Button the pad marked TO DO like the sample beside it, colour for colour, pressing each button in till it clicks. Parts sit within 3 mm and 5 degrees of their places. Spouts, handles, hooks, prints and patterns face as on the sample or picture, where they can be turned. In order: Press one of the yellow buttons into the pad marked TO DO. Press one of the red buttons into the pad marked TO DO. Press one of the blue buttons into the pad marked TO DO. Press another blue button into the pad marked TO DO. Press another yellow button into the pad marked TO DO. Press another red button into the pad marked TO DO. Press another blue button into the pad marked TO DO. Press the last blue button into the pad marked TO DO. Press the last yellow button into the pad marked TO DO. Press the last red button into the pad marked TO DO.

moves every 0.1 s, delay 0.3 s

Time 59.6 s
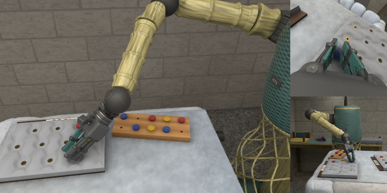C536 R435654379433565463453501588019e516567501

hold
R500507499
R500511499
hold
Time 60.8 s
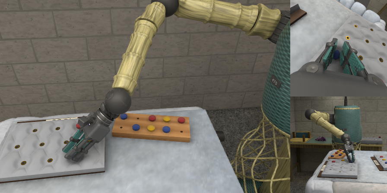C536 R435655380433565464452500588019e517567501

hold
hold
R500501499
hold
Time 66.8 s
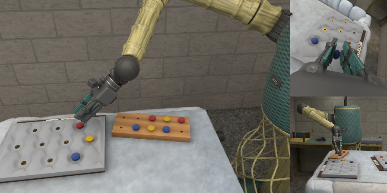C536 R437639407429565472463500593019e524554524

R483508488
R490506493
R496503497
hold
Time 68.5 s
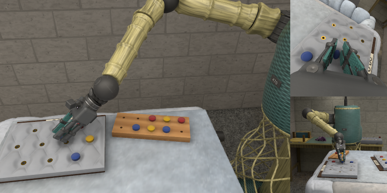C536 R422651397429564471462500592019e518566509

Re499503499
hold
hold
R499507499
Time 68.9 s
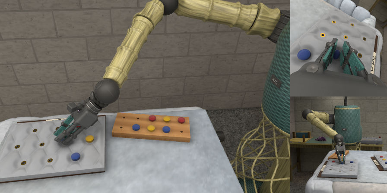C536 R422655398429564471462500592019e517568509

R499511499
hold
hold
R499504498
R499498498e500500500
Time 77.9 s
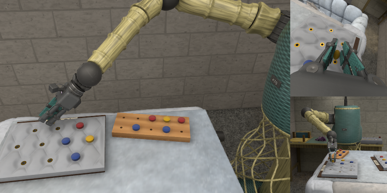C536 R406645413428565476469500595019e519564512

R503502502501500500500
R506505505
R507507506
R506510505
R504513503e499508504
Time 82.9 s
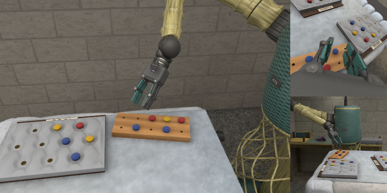C536 R495635423455566440420500560040e545547562

R549514503500491499500
R541515503500494500500
R532515503500496500500
R522511502500497499500
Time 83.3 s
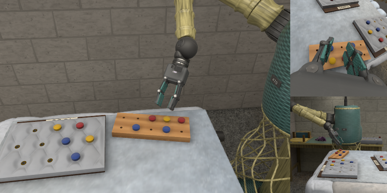C536 R518639425465567435412500547040e549549570

R513507500500498499500e500508503
R506503499e500505502
R502501500
hold
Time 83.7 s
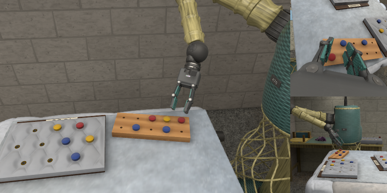C536 R530644426468567433409500542040e550555574

hold
R501507498
R502514497
R502518497
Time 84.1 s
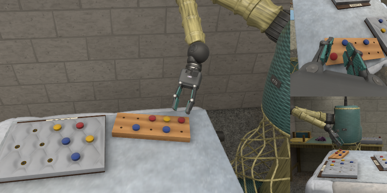C536 R531645426469567432409500542040e550557574

R502519498
R501515499
R501511500
R501507500
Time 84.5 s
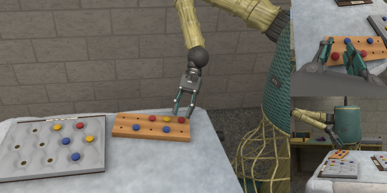C536 R532651425469567432409500542040e548562573

R500504500
hold
hold
R501499499500500500460
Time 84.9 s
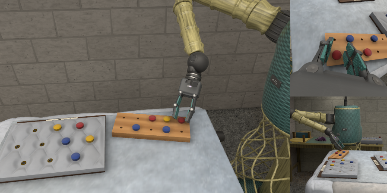C536 R532655425469567432409500542040e546567573

hold
hold
hold
hold
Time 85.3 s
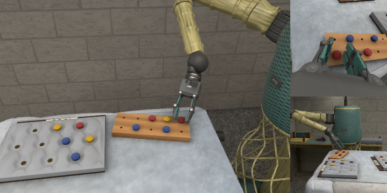C536 R532656425469567432409500542039e546568573

hold
hold
R500495500
R499489499
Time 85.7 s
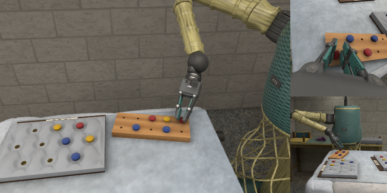C536 R532655425469567432409500542019e546568573

R495479497e503480497
R489470494501501500500e503471493
R477467489501503500500e500466487
R465470484500505500500e496468480
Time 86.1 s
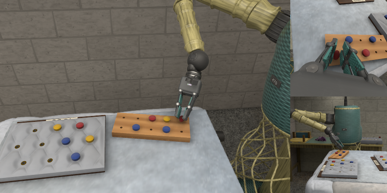C536 R532652425469567432409500542019e547565573

R455477480500506501500
R451485479500507501500
R450491479500508500500
R450494478499509500500e481499472
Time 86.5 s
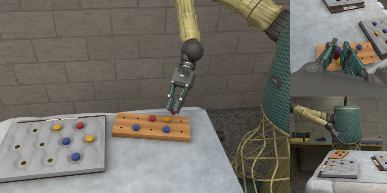C536 R520639420465567435412500547019e547552568

R450496478499509501500e480506471
R450499479500509501500e481506470
R449500479500510501500e481506467
R449499478500510501500e482505467
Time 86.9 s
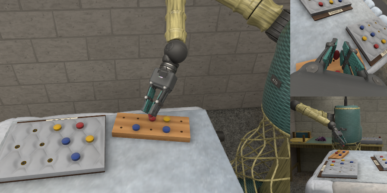C536 R498635410458567439418500557019e540546554

R450500479500510501500e483505466
R450501479500511501500e483507465
R449501479500511501500e484508464
R449502479500510500500e485508462
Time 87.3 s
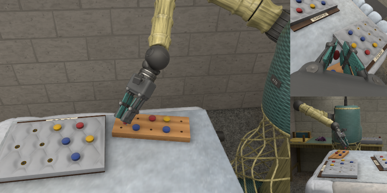C536 R475634401450567446427500568019e532546540

R450503479500510500500e486509461
R450504479500509501500e487511460
R450507479500509501500e487515459
R450508480500509501500e488517458
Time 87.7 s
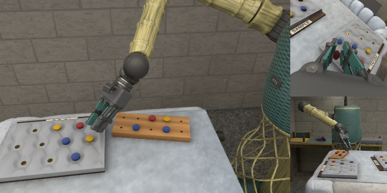C536 R453635391442567454438500578019e525548523

R451511480500508501500e489520457
R453515481500507501500e490524457
R459516483500505501500e492525463
R467515487500504501500e494523469
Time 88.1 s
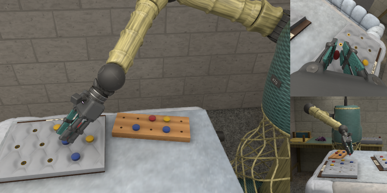C536 R433636383437567461447500585019e520553505

R479512492e497516480
R488509496e498512489
R495504499500501501500
hold
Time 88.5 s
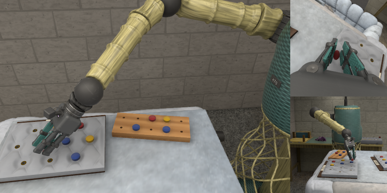C536 R414643375434567466455500589019e517563488

R500501501
hold
hold
hold
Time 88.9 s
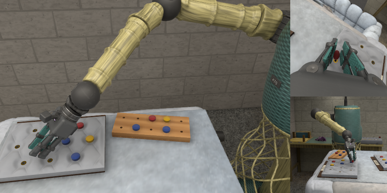C536 R412644374433566467455500590019e516566485

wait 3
R501502503
R502505505500500499500
R503507505
R503510504
R502513503
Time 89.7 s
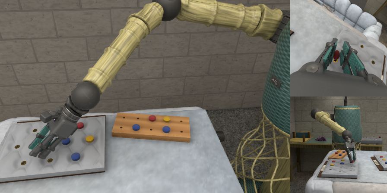C536 R412645374433566467455499590019e516566485

R501515501e499509502
R501513500e498511501
R500510500
R500507500
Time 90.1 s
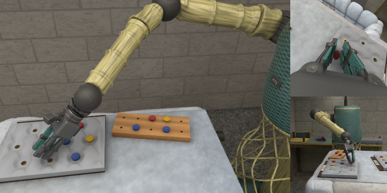C536 R413649377434567467455500590019e516567487

R501505499
R500503499
hold
hold
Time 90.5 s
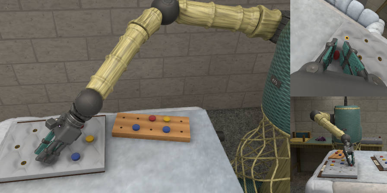C536 R413654377434567467455500590019e516571487

R500507500
R500511500
hold
R499510499
R499504499
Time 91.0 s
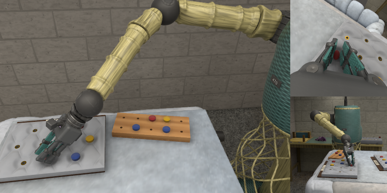C536 R413654377433567467455500590019e516571487

R499498499
R499497499500500500500
hold
hold
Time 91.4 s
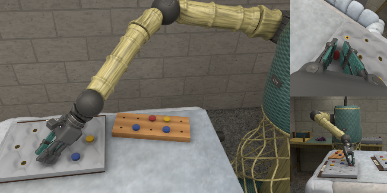C536 R413654377433567467455500589019e516571487

R499498499
R499499499500500500515
hold
hold
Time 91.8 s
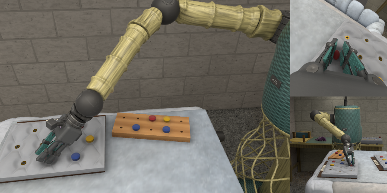C536 R413654377434567467455500590019e516570487

hold
hold
R501495501e500500504
R502488501500500500506
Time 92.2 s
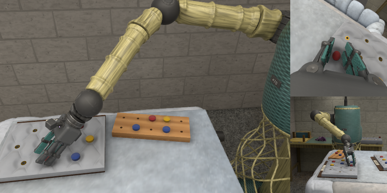C536 R413654376434567467455500590034e516570486

R505478502
R511469505e505477515
R524466512e506472526
R535470518500500501500e508471534
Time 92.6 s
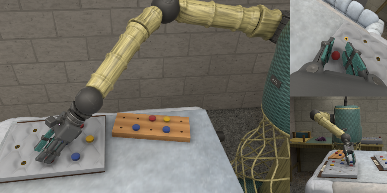C536 R414651377434567467455500590040e516569487

R543479522e510473538
R547489524e510479539
R549495524500500500500e510485539
R550498525e510489538
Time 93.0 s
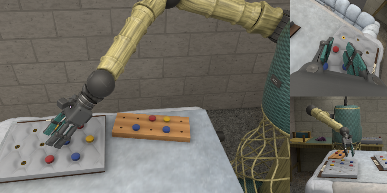C536 R426638383433566467455500590040e518558498

R550500526499500500500e510493536
R549501525e511493535
R550504525500500500500e510498533
R550507525e510500532
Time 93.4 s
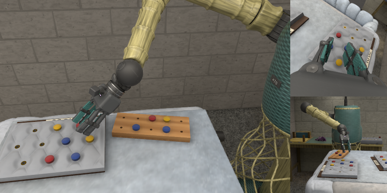C536 R447635394432565466456500590040e523551515

R549511524500501500500e508505529
R546515523e507508527
R540516520500500500500e505510521
R532516516e503511515
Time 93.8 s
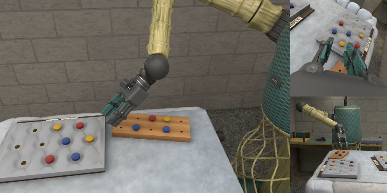C536 R469637405431564466456500590040e527549530

R522513511
R513509506
R506504502
hold
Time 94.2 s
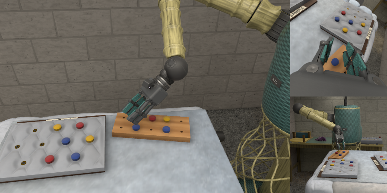C536 R485643413431564466456500590040e530553540

hold
hold
R499507501
R498515503500500501500
R498519503
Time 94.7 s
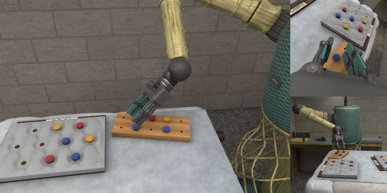C536 R487645415431564466456500590040e530555541

R498519502e496517501
R499516501
R500512501
R500507500
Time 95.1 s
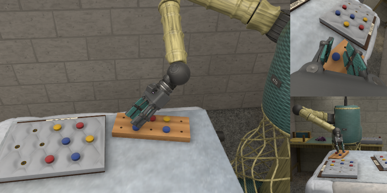C536 R486649415431563466456500590040e529558541

hold
R501501500
R501500500500500500460
hold
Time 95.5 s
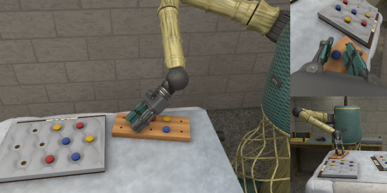C536 R486656416431563466456500590040e527563541

R500500499
hold
hold
R500500500
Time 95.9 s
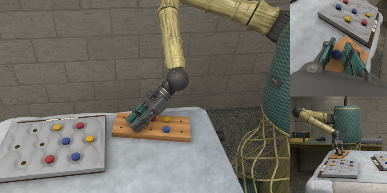C536 R486656416431563466456500590028e527563541

hold
hold
R500495500
R499488499
R496478498e505484503
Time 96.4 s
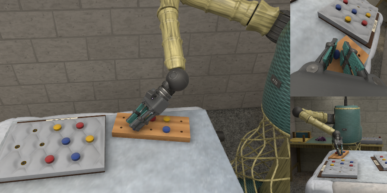C536 R486656416431563466456500590019e527563541

R490470497e506480501
R478467494e505478495
R465468490500501500500e503478490
R456477488e499484484
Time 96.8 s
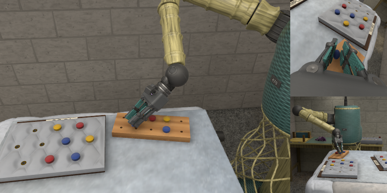C536 R485649416431563466456500590019e529559542

R451486486500501500500e495491481
R449492486500502500500e492497477
R449496486e490503475
R448498486500502501500e490504475
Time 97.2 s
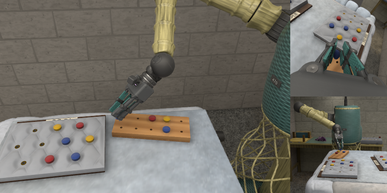C536 R468637411431564467457500590019e530550538

R448499486e489506472
R448501486500502501500e489509471
R448502486e489510469
R449505487500501500500e489512467
